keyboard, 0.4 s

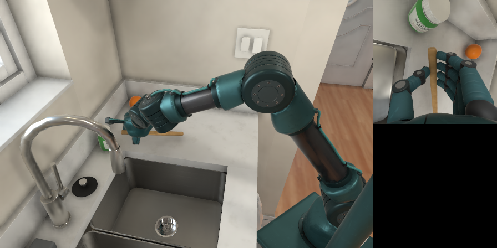R -198 644 761, -31 77 56, -3 -59 80, 10, tips 0 -18 144, 35 10 146, 12 10 146, -12 10 146, -35 10 146. Camera 1643, -1 63 78, 100 1 0

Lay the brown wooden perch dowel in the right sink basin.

> d40 f20 s97 k17 e7 l7 x10
